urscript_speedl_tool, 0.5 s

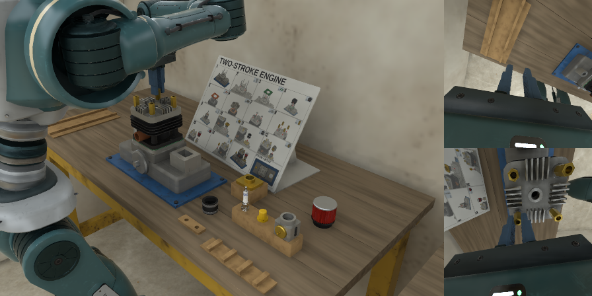R -182 389 1101, 0 100 0, -62 0 -79, 13. L -483 357 1319, 1 100 0, 83 -1 -56, 22. Base. Camera 619, 0 46 89, 100 0 0

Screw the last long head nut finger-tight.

speedl(in_tool([0.000, 0.000, 0.001, 0.00, 0.00, 0.00]), a=5) # right
rq_move(190) # right
speedl(in_tool([0.000, 0.000, 0.000, 0.00, 0.00, 0.00]), a=5) # left
rq_move(205) # left
set_base([0.000, 0.000, 0.000])
